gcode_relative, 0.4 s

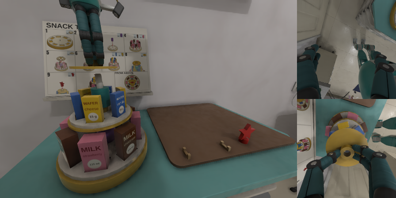R 486 -95 282, -1 0 -100, -99 11 1, 25, tips 0 -21 145, 12 21 146, -12 20 146. L 312 325 322, 0 0 -100, 0 -100 0, 126, tips 0 75 145, 12 -74 147, -12 -74 147. Base. Head -35 18. Camera 184 -53 264, 78 -54 -31, -57 -82 0

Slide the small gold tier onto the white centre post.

T1 G91 G1 X-0.3 Y-0.9 Z-2.7 A0.0 B0.0 C0.0 S9.8
